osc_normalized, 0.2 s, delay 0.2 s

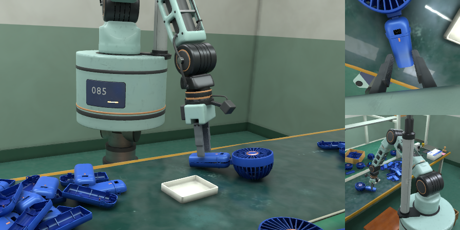R 480 400 784, 3 17 -99, 98 -17 0, 37. Camera 1340 514 1077, -95 -22 -22, -24 97 5

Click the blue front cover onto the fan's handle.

[-0.004, 0.001, 0.002, 0.000, 0.000, 0.000, 1.00]
